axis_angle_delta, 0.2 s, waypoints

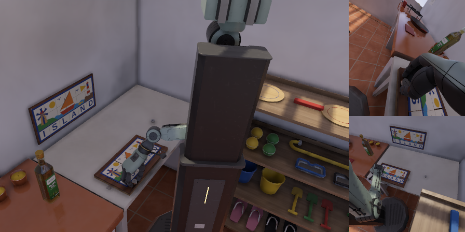R -11 327 45, 1 0 -100, -61 79 -1, 28, tips 19 33 149, 31 79 150, 9 80 149, -14 49 79. Base. Camera -954 224 1145, 81 -6 -59, -1 -100 8

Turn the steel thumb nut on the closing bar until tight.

position: 0.1 0.0 0.0; rotation: -0.02 0.03 1.00 14.5; gripper: 2.8; thumb: 0.0 0.0 0.0; index: 0.0 0.0 0.0; middle: 0.0 0.0 0.0; ring: 0.0 0.0 0.0
base: 0.0 0.0 0.0
